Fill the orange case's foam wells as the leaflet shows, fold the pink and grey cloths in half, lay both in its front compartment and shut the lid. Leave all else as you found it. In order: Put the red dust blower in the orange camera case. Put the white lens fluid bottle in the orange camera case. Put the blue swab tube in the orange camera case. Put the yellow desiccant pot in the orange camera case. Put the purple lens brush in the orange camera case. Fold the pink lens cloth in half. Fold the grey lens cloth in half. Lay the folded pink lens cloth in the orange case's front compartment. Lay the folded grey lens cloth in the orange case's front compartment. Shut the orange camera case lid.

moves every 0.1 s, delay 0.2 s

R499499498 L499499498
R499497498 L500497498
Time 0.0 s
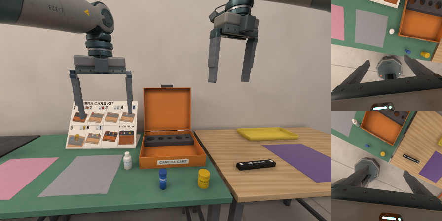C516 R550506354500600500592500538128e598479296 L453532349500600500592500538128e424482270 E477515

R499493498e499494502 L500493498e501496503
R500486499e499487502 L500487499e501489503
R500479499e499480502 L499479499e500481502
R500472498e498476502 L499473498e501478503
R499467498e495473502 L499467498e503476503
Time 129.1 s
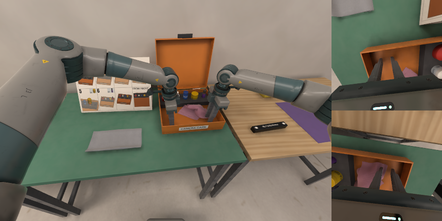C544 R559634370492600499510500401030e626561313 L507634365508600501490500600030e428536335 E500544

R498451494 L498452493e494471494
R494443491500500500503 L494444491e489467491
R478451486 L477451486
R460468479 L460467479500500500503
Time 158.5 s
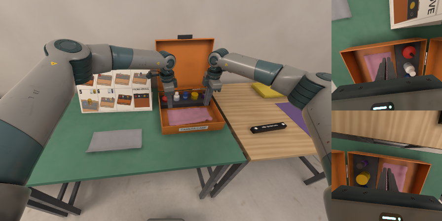C544 R558625392500600500510500401004e609555324 L506626387510600501489500599004e433538336 E500544

R476469478500500507500 L478470478
R462475469499500505504e501491500 L463475469500501502504
R450486463499500503500 L451486464
R445494462499500501505 L445494463499500500504
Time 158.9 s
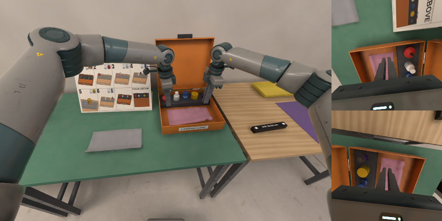C544 R551616386493600500510501400012e612552323 L500617381508600502490499599012e425528334 E500544

R444500462 L443500462
R445502462499500500504 L443502462499500500505
R444501461 L444502461
R445501461500500501504 L444502461499501500504e445496474
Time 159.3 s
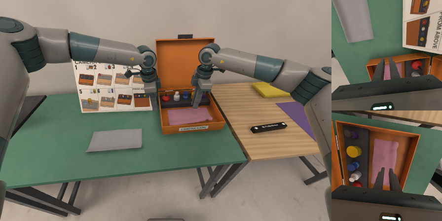C544 R532616374493600500510500400021e607552325 L481616369508600502490499599021e404524327 E500544

R445501461 L444501461
R445501461500500501504 L444502461499500501504
R445501461 L444502461
R445501462499500500505e457499514 L444502461499500501504
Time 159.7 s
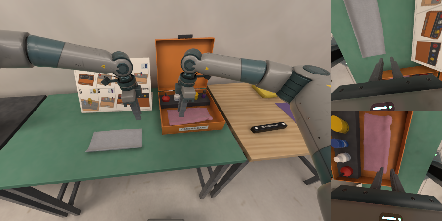C544 R513616360492600500510501400029e598552330 L462616356509600502490499600029e384522317 E500544

R445501462 L444501461
R445501461500500500504 L445501461499500500505e450507455
R445501461 L445502461e452509452
R446501461500500501504 L446501462499500500504e454513449
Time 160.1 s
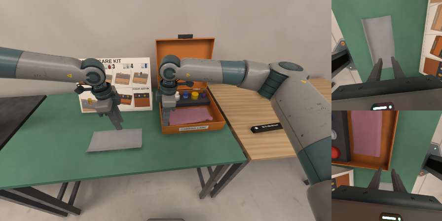C544 R494617347493600499510500400038e583552334 L442617342508600502490499600038e365524302 E500544

R446501462 L446501462e457515446
R449502463 L449501463
R457501469 L458501469
R468500476 L468501477
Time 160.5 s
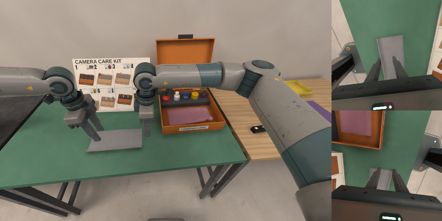C544 R475618335492600499510500400042e565552337 L423618330509600501490500600042e349529283 E500544

R482500486 L482500487
R493500493500500501503 L493499493500500501503
hold
R501499499 L501499499
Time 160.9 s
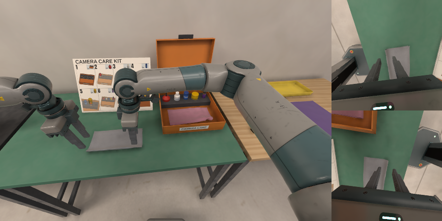C544 R466618329492600499510500400045e556552337 L415618324509600501490500600042e343533273 E500544

hold
hold
hold
hold
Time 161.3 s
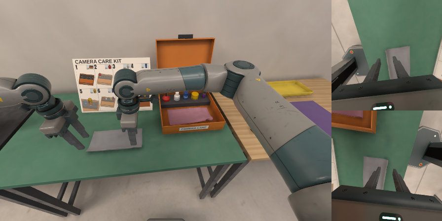C544 R466618329492600499510500400045e556552337 L415618324508600501490500600045e343534272 E500544

hold
hold
hold
R502500500 L502499499
L503499499
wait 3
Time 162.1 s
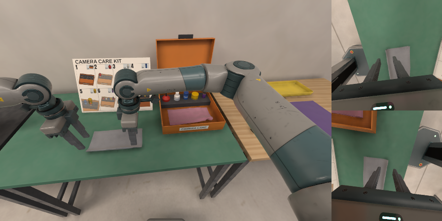C544 R466618329492600499510500400045e556552337 L415618324508600501490500600045e343533273 E500544

R501509499 L501508500
R502520499 L501519500
R502532499500501500500 L501531500500501500500
R502536499 L501536500e501520509
R501534499 L501533500e501523508
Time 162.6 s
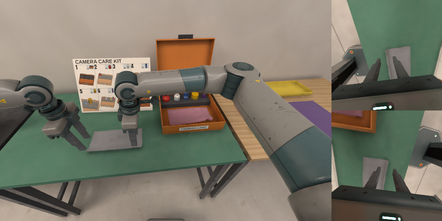C544 R466622329492600499510500400045e556556337 L415622324508600501490500600045e344535275 E500544

R500528499 L501528499e501520506
R501522499 L500522499
R501518499 L500518499
R501511499 L501511499
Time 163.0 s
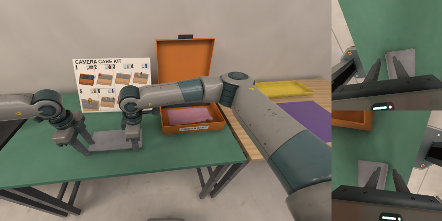C544 R466634329492600499509500400045e556563337 L415634324508600501491500600045e344542276 E500544

R501505499500500500488 L501504500500500501488
R501502501 L501501501
R501502503500500500489 L500501503499500500489
R500502505 L500501505
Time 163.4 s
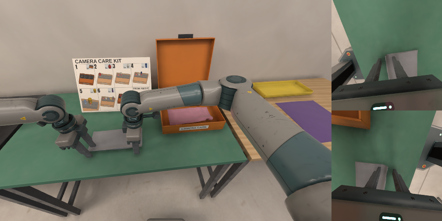C544 R466637329492600500509500400033e556564337 L415637325508600501491499600033e344543278 E500544

R500502505500500500490 L500501505500500500490
R500502507 L500501506
R501502507499500500494 L500501506500500500494
R501502508500500500494 L500501507500500500494
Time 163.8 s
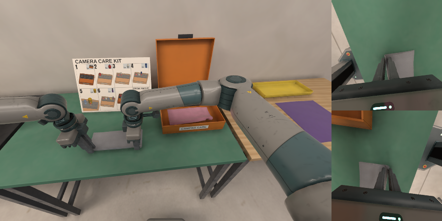C544 R466637331492600500509500400012e556564337 L415637326508600501491500600012e344543279 E500544

R501502507 L500501508
R501502505
R501501503 L500500504
R501496503 L500495502
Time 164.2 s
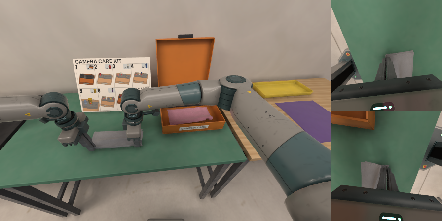C544 R466637333492600499509500400004e556564337 L415637329508600501491500600005e345542281 E500544

R501491503500500500500 L500490502
R501486502500500500495 L501486501
R501485500 L501485500
R501489499 L501489499
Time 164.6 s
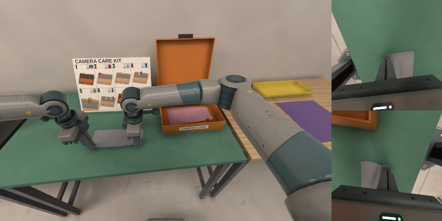C544 R466636333492600499509500400003e556563336 L415635329508600501491500600003e345541279 E500544

hold
hold
hold
hold
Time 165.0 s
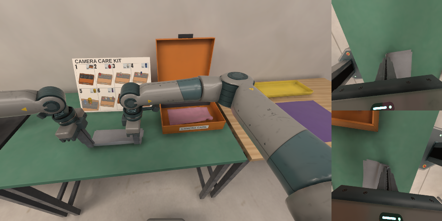C544 R466632334492600499509500400002e556561337 L415632329508600501491500600003e345541279 E500544

hold
R501487502 L501487502
R501474506 L500474506
R500457511 L500457511e502482500
R500447513 L500447513e503477500
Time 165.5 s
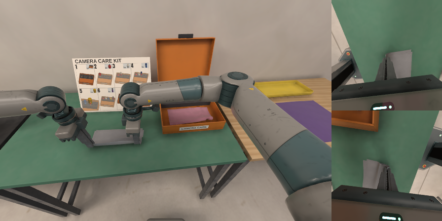C544 R466631334492600499509500400002e556559337 L415630330508600501491500600003e345540278 E500544

R499441514 L499441515e505475502
R500439515 L499439515e505477502
R499440515 L499439515e507477504
R500442514 L500442514e508477505
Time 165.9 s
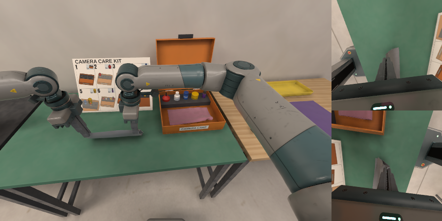C544 R465613339492600499509500400002e556548337 L414613335508600501491500600003e346532278 E500544

R500452511 L500452511
R500463508 L500464508
R500479504 L500479504
hold
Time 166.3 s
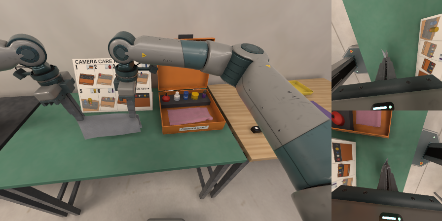C544 R465594344492600499509500400002e554537336 L414594340508600501491500600003e348525279 E500544

R501497500
hold
hold
hold
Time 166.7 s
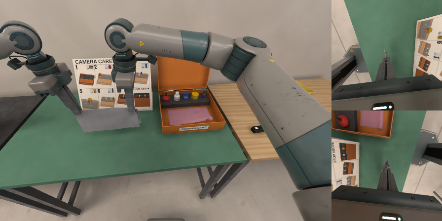C544 R465591345492600499509500400002e554536336 L414591340508600501491500600003e349524279 E500544

hold
hold
hold
hold
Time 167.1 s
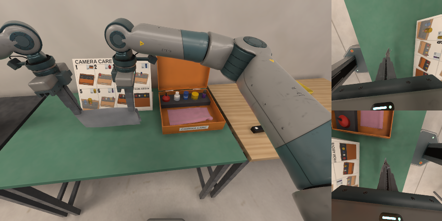C544 R465591345492600499509500400002e554536336 L414591340508600501491500600003e349524279 E500544

hold
L501498499
hold
hold
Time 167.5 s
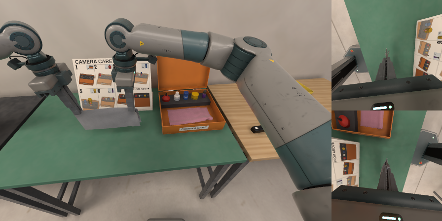C544 R465591345492600499509500400002e554536336 L414591340508600501491500600003e349524279 E500544

hold
L501499499
R503499500 L503499500
R514499506 L513499506
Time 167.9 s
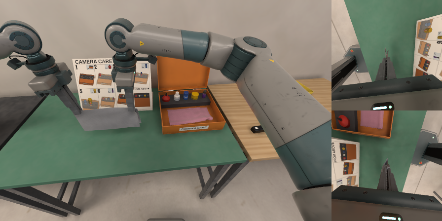C544 R465591345492600499509500400002e554536336 L414591340508600501491500600003e349524279 E500544

R527499514 L526499513
R543499523 L542499522
R553499528 L553498528e538483546
R559499531 L559498531e544483549
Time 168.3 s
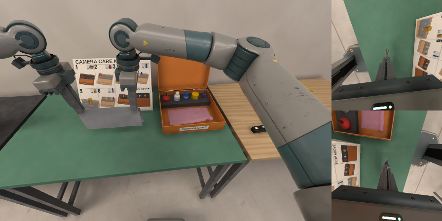C544 R470591348492600499509500400002e561537336 L419591344508600501491500600003e354522286 E500544

R560499532 L560498532e547485548
R559499532 L560499532e549490546
R559499532 L559499532e551493544
R560499532 L560498532501499500500e553495541
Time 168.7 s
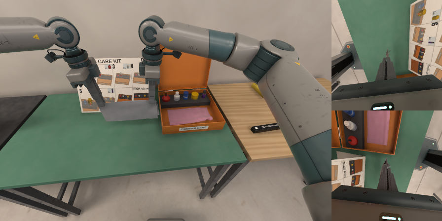C544 R490591359491600499509500400002e577538335 L438591354507600500491500600003e369516303 E500544

R560498532501499499500 L560498532e556497539
R560498532 L560498532e557499536
R560498532 L560499532e559502534
R560499533 L560499532e561503531
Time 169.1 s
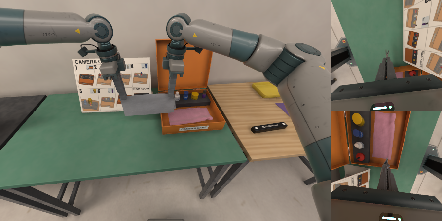C544 R510591371492600499510500400002e591539331 L459590366507600500490500600003e388514316 E500544

R560499532 L560499533e563505528
R559499532 L559499533e565507525
R559499532 L559499533e567511522
R559501532 L558500532501499499500e568514519
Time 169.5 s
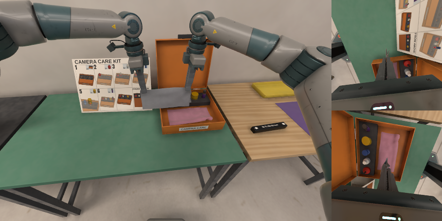C544 R531591382492600499510500400002e600540328 L480590377507600500490501600003e410515326 E500544

R556505531 L556505531e569518516
R544520524 L543520524
R529536515 L529536516
R514547505 L513547506
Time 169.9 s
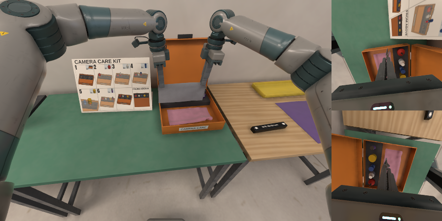C544 R551592394492600499510500400002e605541326 L500591388508600500490501599003e432520332 E500544

R504547498 L504548498
R500542487 L500543488
R501536479 L500536480
R502531473 L502531473
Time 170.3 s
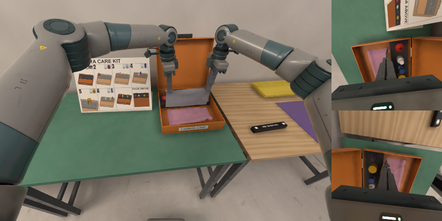C544 R556607396493600499510500400002e608550324 L505607390508600500489500599003e435529334 E500544

R503528470 L502529470
R503527469 L502528469
R502527468 L501527469e494506501
R502527468 L502527469
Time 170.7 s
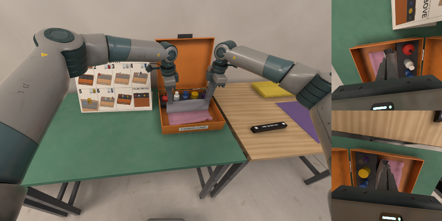C544 R557619387493600500510501400002e617556320 L506619382508600501489500599003e431532335 E500544

R502527468 L502527469
R503524471 L502524471
R502521476 L502520475
R501512484 L501513483
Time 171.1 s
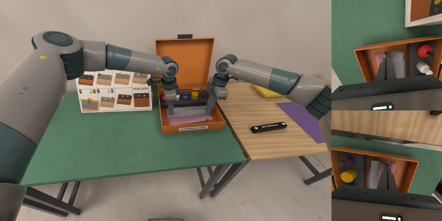C544 R558629376493600500510501400002e624562315 L507629371508600501489499599003e429534335 E500544

hold
R499500497
hold
hold
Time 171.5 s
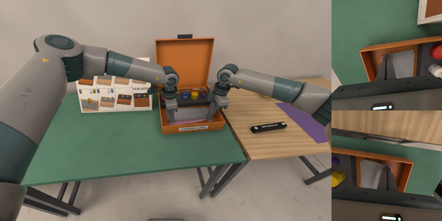C544 R559634372492600500510501400002e626563313 L508634366508600501489500599003e429535335 E500544

hold
hold
R498499499 L497499499
hold
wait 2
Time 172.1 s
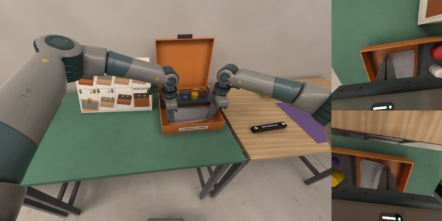C544 R559634371492600500510500400002e625563313 L507634366508600501489500599003e428535335 E500544

hold
R500498497500499500514 L499499497500500500513
R500498495500499500528 L499499495500500500527
R500498494 L500499493
R499497493 L500496493
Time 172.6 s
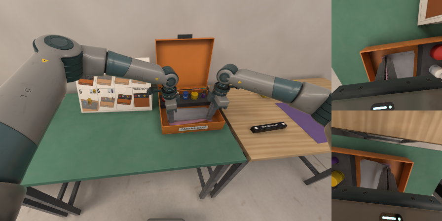C544 R559634371492600500510500401020e626563313 L507634366508600501489500599029e428535335 E500544

R499485494 L500484494
R499470495 L500469495
R500452495e502474501 L500451494
R500441494 L498440493
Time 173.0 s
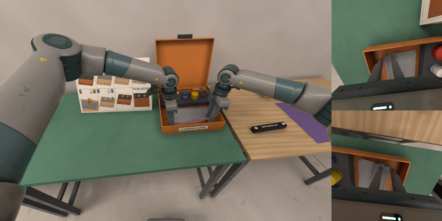C544 R559631369492600499511500401030e627562312 L508631364508600501489500599030e427532334 E500544

R499435497500499499500 L491438490e489464489
R496436503501496498507 L482444486
R492446513504490496500 L466460479
R488457522507485494506 L451476473
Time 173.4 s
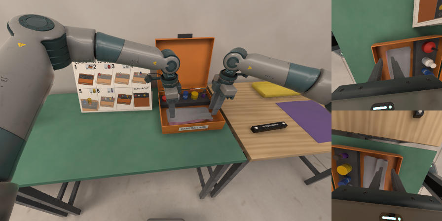C544 R559611368492600500511501401031e627550313 L506611362508600501489499599030e422519331 E500544

R485464528509481493500 L441486469
R485466530509480492506 L439489467
R486467530510480492500 L439489466e442491473
R486467529510481492506 L439489465
